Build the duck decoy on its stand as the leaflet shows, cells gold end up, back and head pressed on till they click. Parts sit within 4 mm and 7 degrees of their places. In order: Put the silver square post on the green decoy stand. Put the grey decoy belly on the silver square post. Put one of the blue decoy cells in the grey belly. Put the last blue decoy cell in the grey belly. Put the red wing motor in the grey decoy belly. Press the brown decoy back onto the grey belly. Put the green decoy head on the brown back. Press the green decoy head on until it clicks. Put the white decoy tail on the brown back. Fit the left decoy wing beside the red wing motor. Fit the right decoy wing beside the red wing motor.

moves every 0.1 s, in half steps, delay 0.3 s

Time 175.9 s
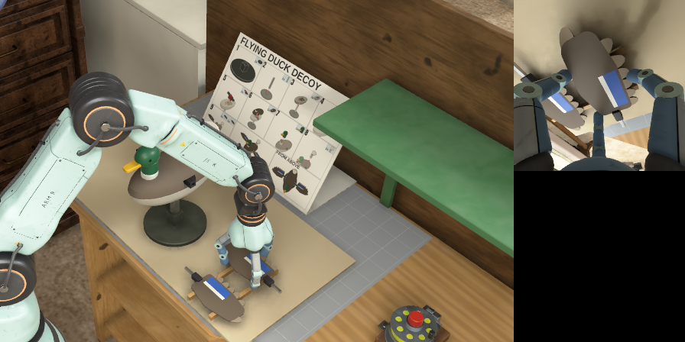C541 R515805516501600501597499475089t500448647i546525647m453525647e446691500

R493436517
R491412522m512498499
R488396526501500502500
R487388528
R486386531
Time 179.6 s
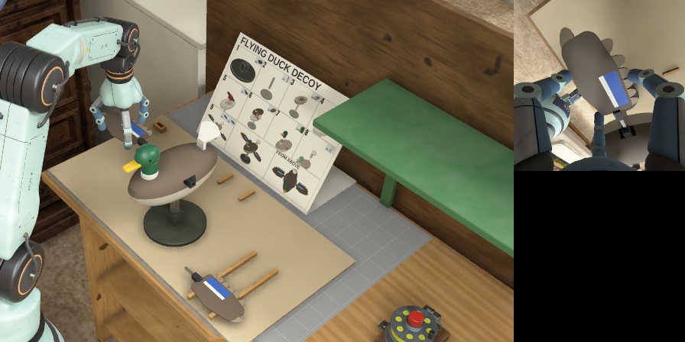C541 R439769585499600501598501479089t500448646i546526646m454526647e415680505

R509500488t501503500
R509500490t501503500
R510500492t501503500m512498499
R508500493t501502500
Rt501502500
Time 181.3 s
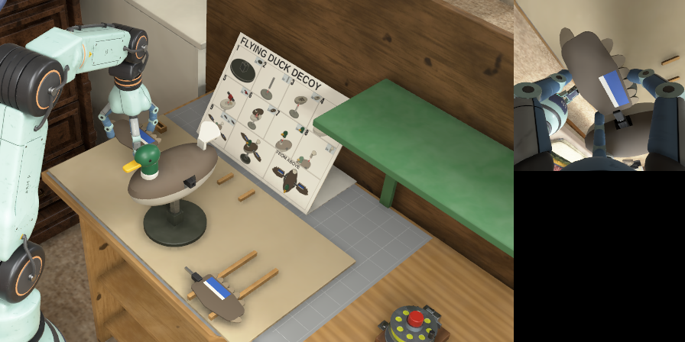C541 R446769578501600499597499477089t500448647i546526646m454527647e415679502

Rt500497500i502501500m498501500
hold
hold
Rt500493500i505503500m495503500
R500494500t500491500i506504500m493504500
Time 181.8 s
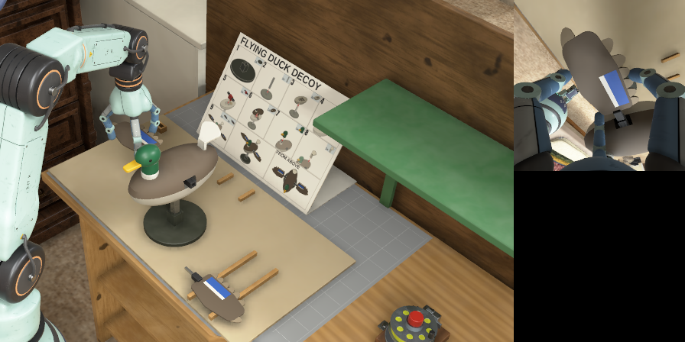C541 R446770578502600499597498476094t500446647i549527647m452528647e415679502

R500488500t500493500i505504500m495503500
R500476500
R498464501
R498464501
R500474500
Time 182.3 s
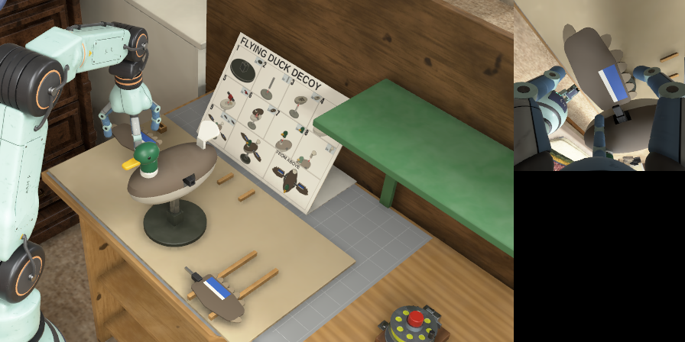C541 R446767578502600499597498476109t500437647i554531647m446531647e415679501

R500486500
hold
hold
hold
R508488497498504501500t500499500i501501500m499501500
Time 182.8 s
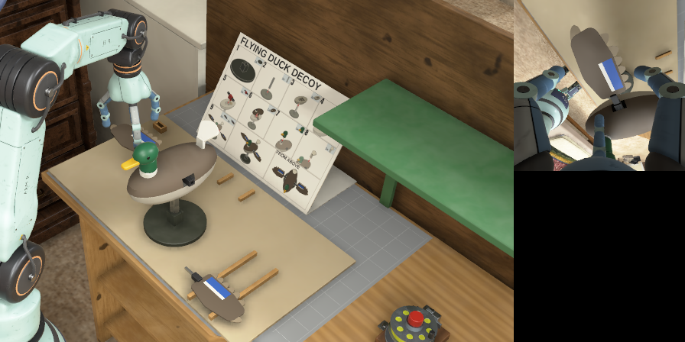C541 R446761578502600499597498476109t500437647i554531647m446531647e414678500

R514470493498510501500
R527444486500520500500
R537424478500530500500
R547416470499536503500
R553422464499542503500
R562442454498550501500
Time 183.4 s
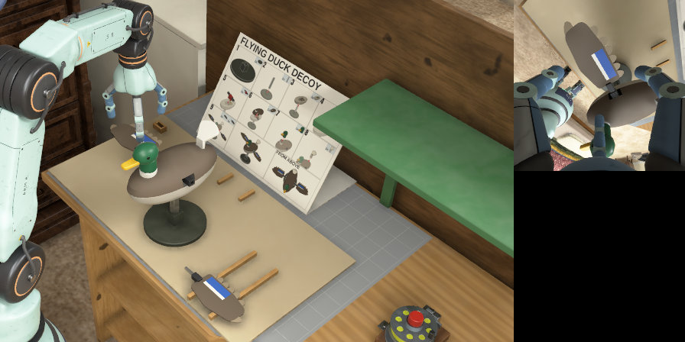C541 R451749575501600498593498463111t500436647i555532647m445532647e414678498

R569464443498558501500
R572484434498562501500
R570498428497566499500
R566510423497566499500
R561526423499562498500
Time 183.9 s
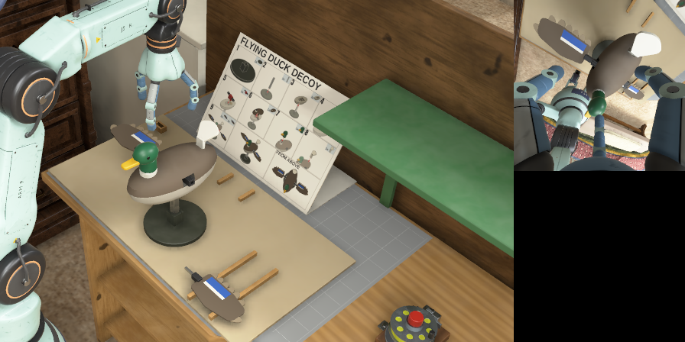C541 R468736561497600498564500423111t500436647i555532647m445532647e414677495

R552548426499558498500
R542570429497552497500
R538586433497548497500
R534594435499546498500
R529596432499546498500
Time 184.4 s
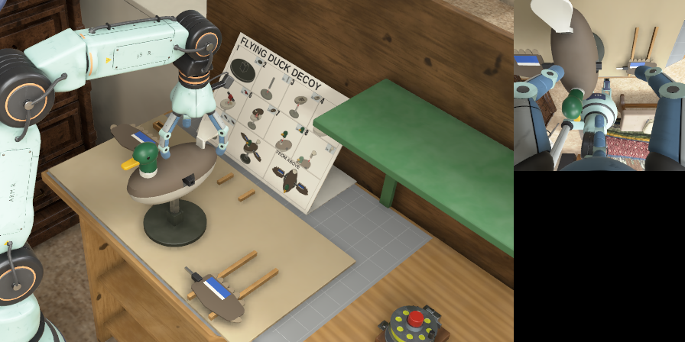C541 R484746540497600499511499401111t500436647i555532647m445532647e413677493

R526596431499548496500
R524596430499546496500
R523596428499546496500
R518596427499546496500
R515594429499546496500
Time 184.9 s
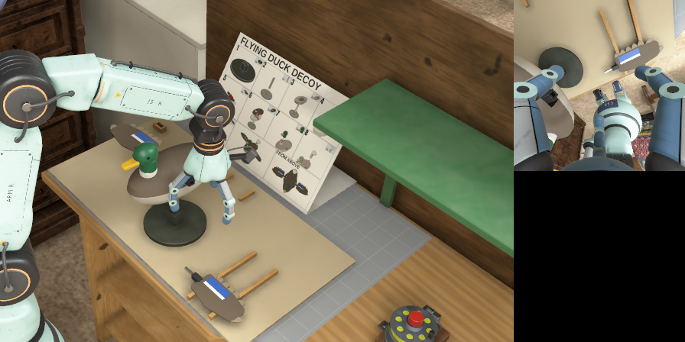C541 R492772521498600500466499406111t500436647i555532647m445532647e417677493

R511588430497544497500
R509578437497538497500
R505558456499528498500
R502536471499518498500
R502516487
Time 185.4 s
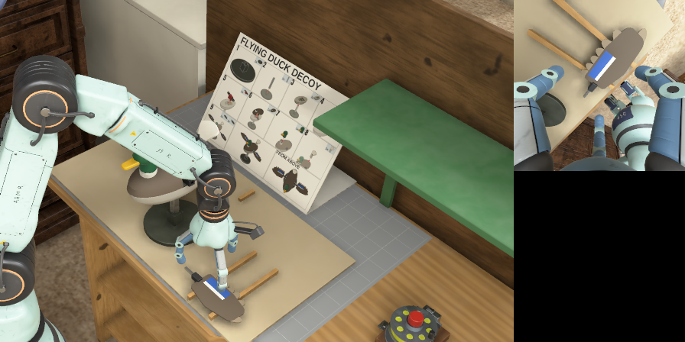C541 R495797501500600499430499428111t500436647i555532647m445532647e428681494

hold
hold
hold
hold
R500510500
R500520500
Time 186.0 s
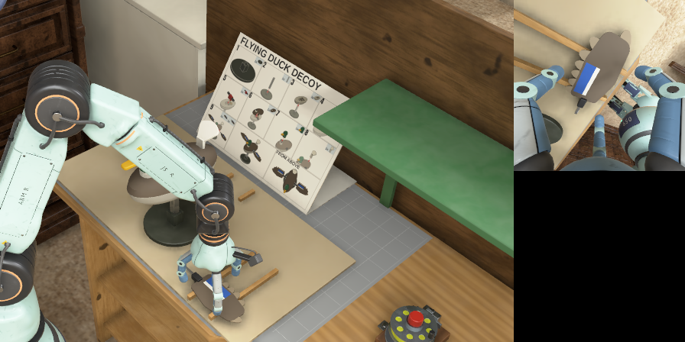C541 R496801498501600499425500434111t500436647i555532647m445532647e430682494

R501530502502502499500
R501536502
R500530500
R500518500
hold
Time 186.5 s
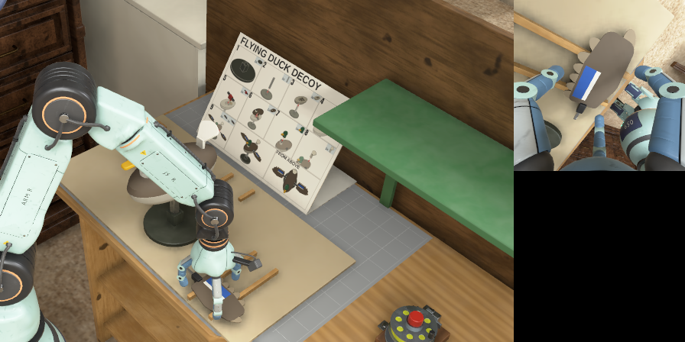C541 R496807498501600500424500435111t500436647i555532647m445532647e434683494

hold
Rt500506500i496498500m503498500
hold
Ri496497500
Ri496497500m503498500
Ri496497500m503498500
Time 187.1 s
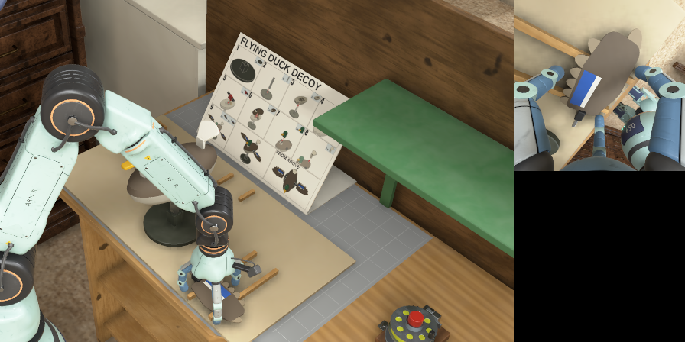C541 R496810498501600500424501435107t500439647i553531647m446531647e436684494

Rt500501500i496498500m503498500
Rt500502500i496498500m504498500
Rt500503500i496498500
Rt500503500i501500500m504498500
Rt500503500i501500500
Rt500501500i497498500m502499500
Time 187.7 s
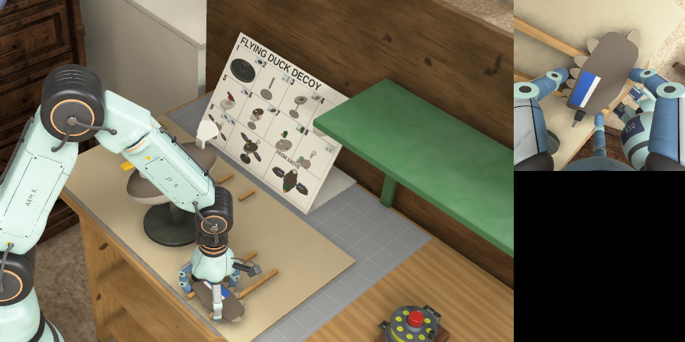C541 R496810498501600500424501435095t500444647i547527647m452528647e436684494

Rt500504500i491496500m506496500
Rt500508500i487493499m510493499
Rt500509500m511492499
hold
hold
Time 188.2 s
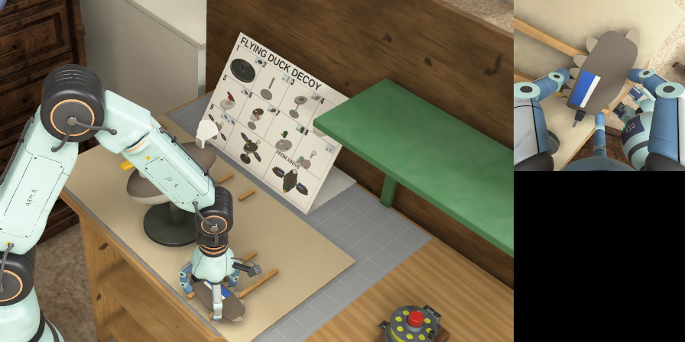C541 R496810498501600500424501434091t500445647i546526647m454527647e436684494

R500492500m510492499
R500484500
R500480500i493496500
R500482500i496495500m505492499
R500488500
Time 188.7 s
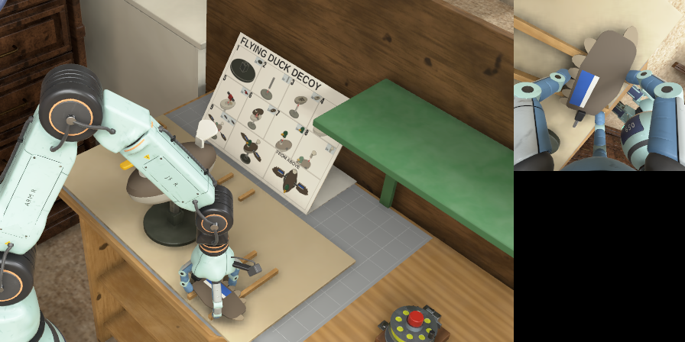C541 R496808498501600500424501434086t500446647i541525646m457526647e435683494

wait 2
Ri497494500m504492500
hold
R500490506
R501478515i498494499m504492499
R503460525
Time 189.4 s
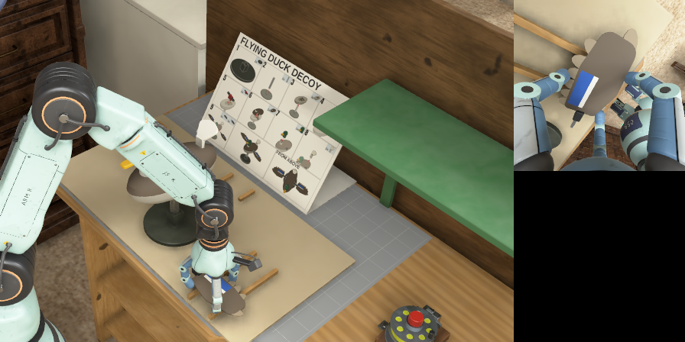C541 R496805498501600500424501435085t500445647i541525647m457525647e433683494

R506442534
R507430544i499494499m504492499
R507424549
R505422549499500498500
R506422547497502499500
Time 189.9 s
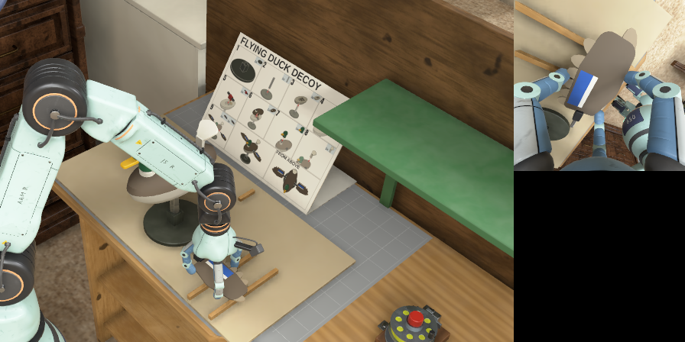C541 R497795504501600500424501435085t500445647i541524646m457525647e426680494

R506428545
R506436540499502498500
R505454530i499495500
R502472518
R503488508
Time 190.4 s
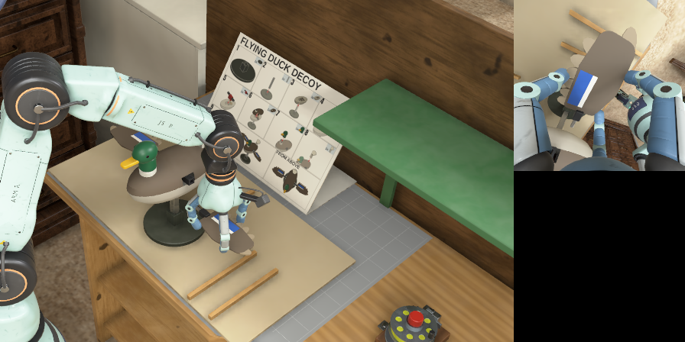C541 R499774517502600498424500435086t500444647i542523646m457524646e420678494

R501496502
hold
R500500500
hold
R499498503497502499500
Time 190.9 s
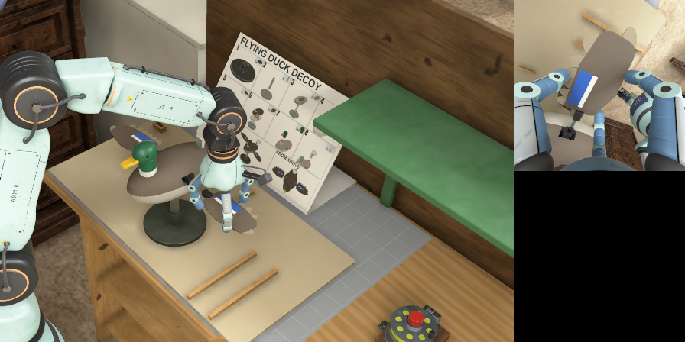C541 R499768521503600498424501436086t500444647i542523646m457524646e420678494

R494494506494502496500
R490492508
R489492510496500495500
R489496510
R487500511
R491502510
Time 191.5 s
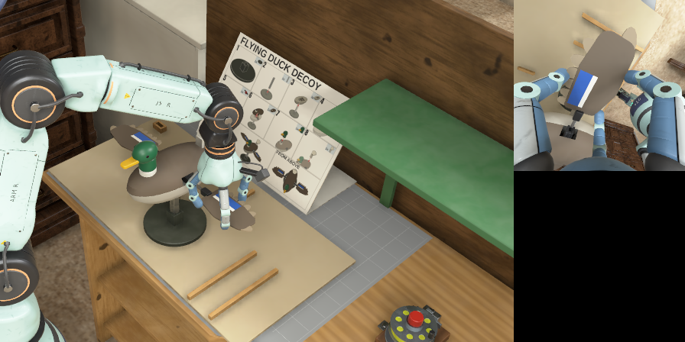C541 R498767522505600495423501436086t500444647i542523646m457524646e418678494

R493500509
hold
hold
Rt499509499i500494500
hold
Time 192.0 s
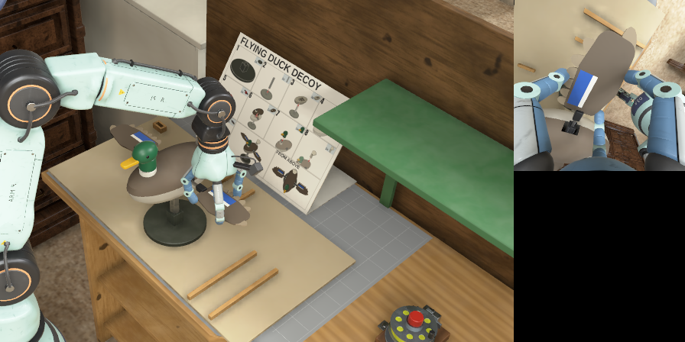C541 R495767525506600494423501436086t500444647i542523646m457524646e417677494

hold
hold
R496502506
R491502510
R486500514500502500500
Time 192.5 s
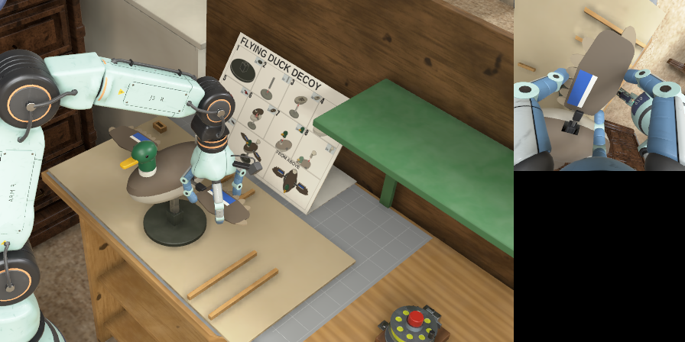C541 R495767525506600494423501436086t500444646i543522647m458524646e417677494

R485500516
R490502512
R494502506
R499502503
R500504500503500501500
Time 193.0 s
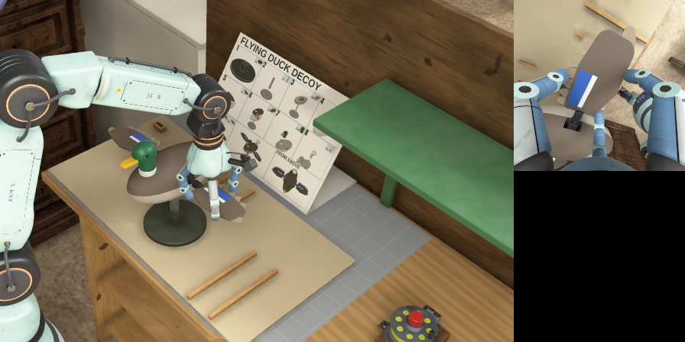C541 R492767528506600494422501437086t500444646i543522647m458524646e416677493

R503506497503500503500
R504506494504500505500
R503506497506500504500
R503506497506500504500
R503508497504500505500
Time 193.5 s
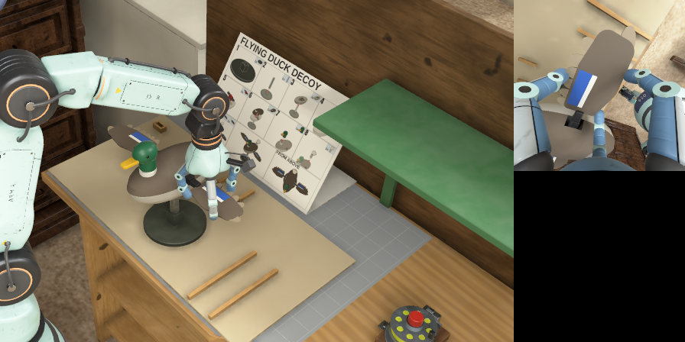C541 R492768528504600496422501437086t500444646i543522647m458524646e417677494

R505508496504500505500
R503506497503500503500
R501504497503500501500t500507500i499497500m502495500
Rt500502500i500499500m501498500
Rt500499500i501501500m499500500
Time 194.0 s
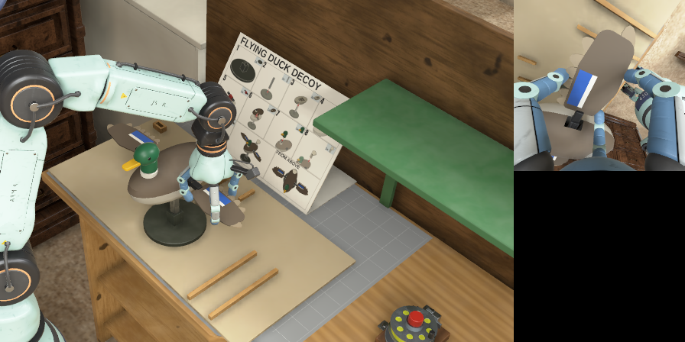C541 R493770527500600501422501437086t500444646i543522647m458524646e418678494

Rt500497500i503501500m497501500
hold
hold
Rt500496500i506504500m493504500
R500494500t500493500i510507500m490506500
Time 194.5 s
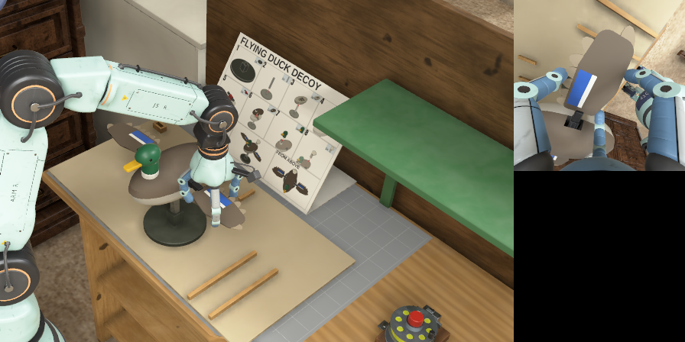C541 R493770527500600502422501437091t500441646i545523647m456525646e418678494

R500486500t500496500i508507500
R500468500t500500501
R502448499t500500501i503504500m496502500
R501432497t500487500i512508500m487508500
R499424498t500483500i516510500m484510500
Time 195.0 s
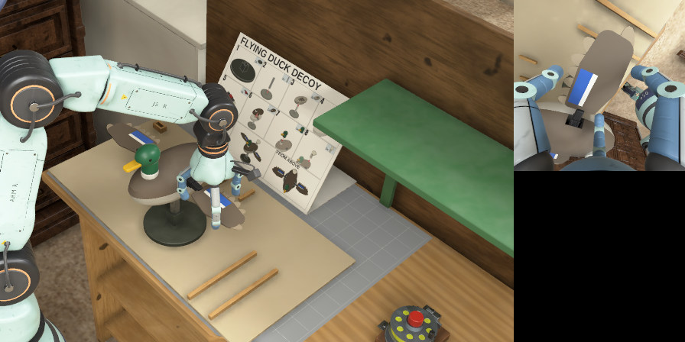C541 R493768527500600502422501437109t500435646i554530647m447531646e417678494

R500436500t500486499
R500458500
R500478500
hold
hold
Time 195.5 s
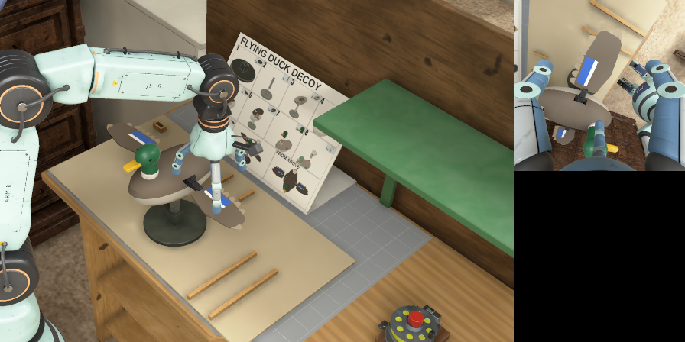C541 R493751527500600502422501437142t500419647i571541647m430541646e414677492

hold
R492488507500492500500
R482472519498482501500
R466450536498468501500
R452432549501456502500
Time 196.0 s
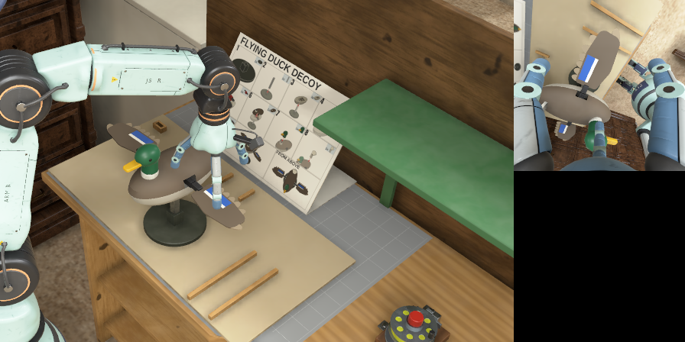C541 R493748527500600502424501435142t500418646i571541647m429541646e414677492

R441432560501446502500
R435444566499440503500
R430466570499434504500
R428486573501432504500
R425496576501430504500
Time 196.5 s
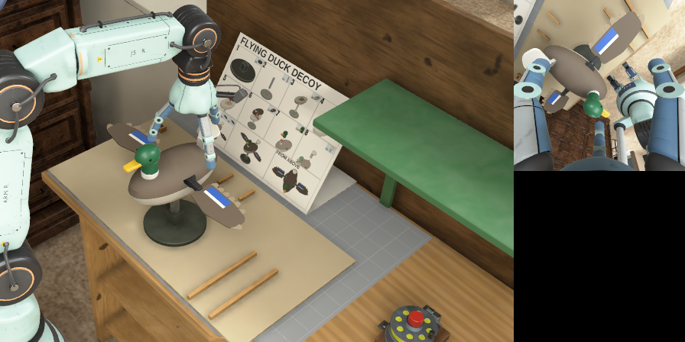C541 R479732541499600500459499409142t500418646i571541647m429541646e410676490

R423500577501430504500
R424506578501430504500
R424512578501428502500
R422526579503428501500
R422542579503428503500
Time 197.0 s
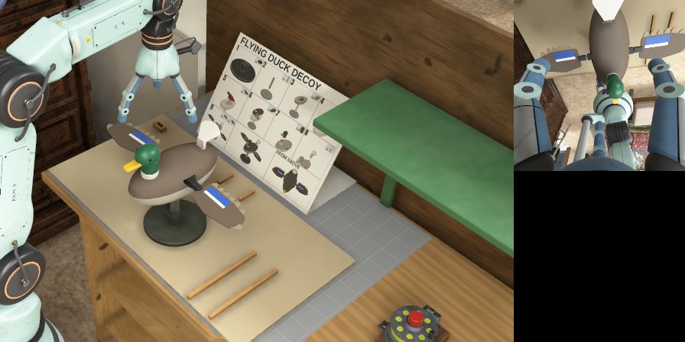C541 R459730562497600498523499403142t500418646i571541647m429541646e411676492

R425556576503430503500
R425566576503430503500
R423570577503430503500
R422572579504428501500
R423570577504430501500
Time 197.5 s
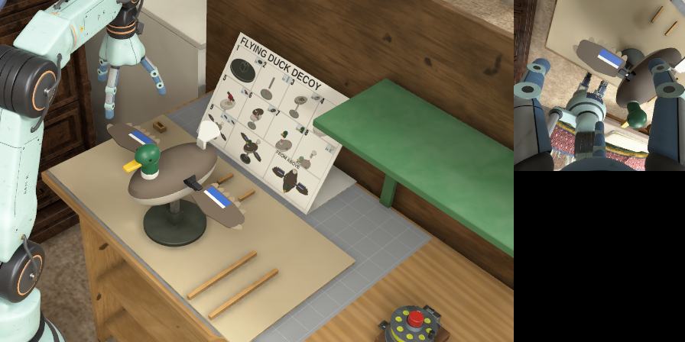C541 R438742583498600498579500439142t500418646i571541647m429541646e414679502

R425568574504430501500
R428568573504432501500
R436566566504440501500
R455560546503456501500
R473550527503472501500
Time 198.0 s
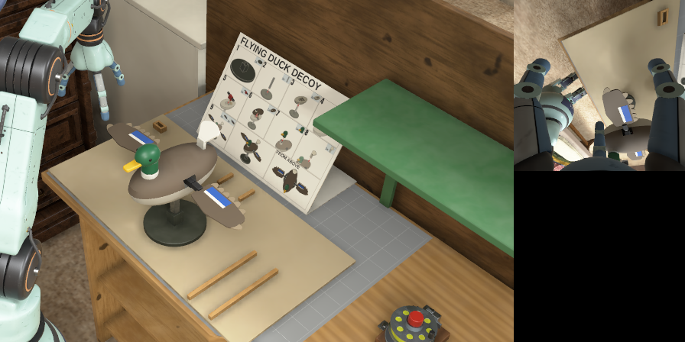C541 R418760604500600499600500501142t500418646i571541647m429541646e412685519

R491534510
R500518500
R501508497
hold
hold
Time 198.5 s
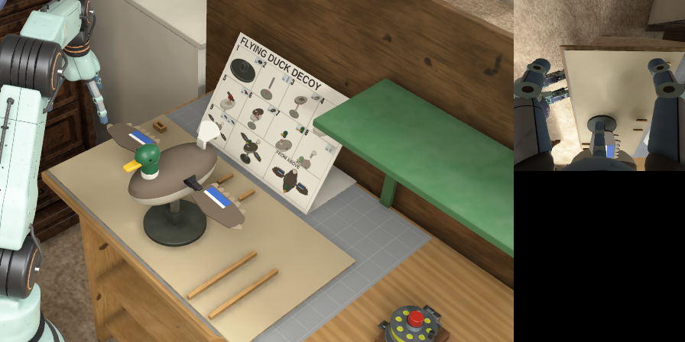C541 R411771611500600501597500524142t500418646i571541647m429541646e410688526

hold
R502500499500498500500
R506500498
R507500495
R509500495
R509498497
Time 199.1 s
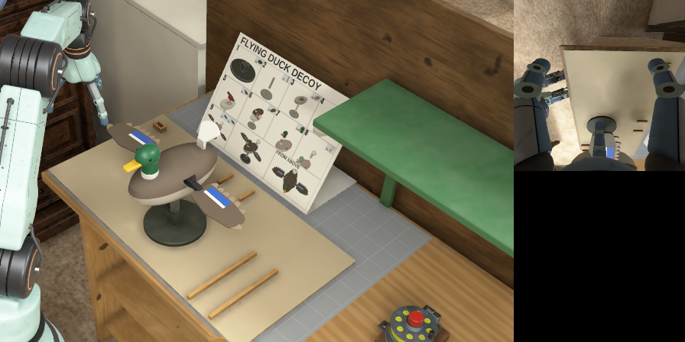C541 R412772611500600501597500525142t500418646i571541647m429541646e410688526

R508496499
R507496502
R507496502
hold
R502498499
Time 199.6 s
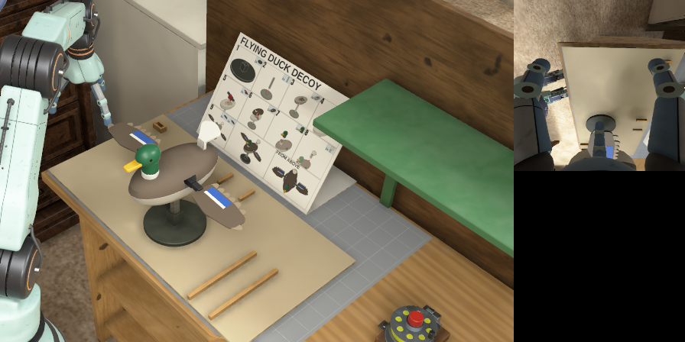C541 R414771610500600501597500525142t500418646i571541647m429541646e411688525

R501498502
R497496503
R492488507
R489474510
R488446513
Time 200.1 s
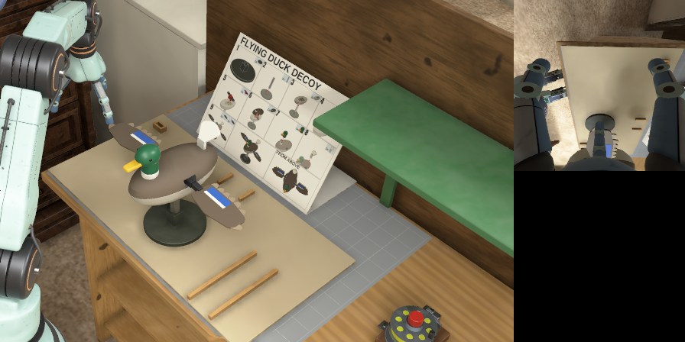C541 R415770610500600501597500525142t500418646i571541647m429541646e411688525

R486426516
R486428514
R489446510
R494470506
hold
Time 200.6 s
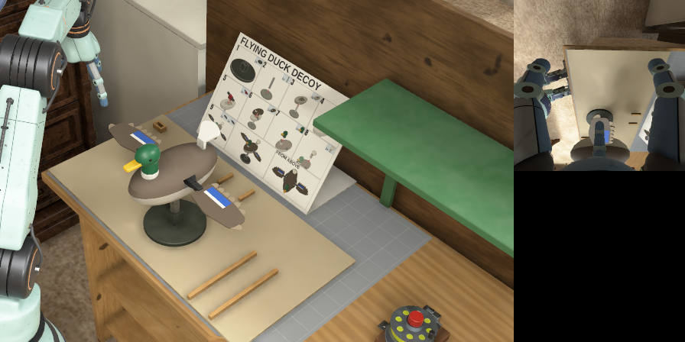C541 R411756614500600501597500525142t500418646i571541647m429541646e409689526

hold
hold
hold
hold
hold
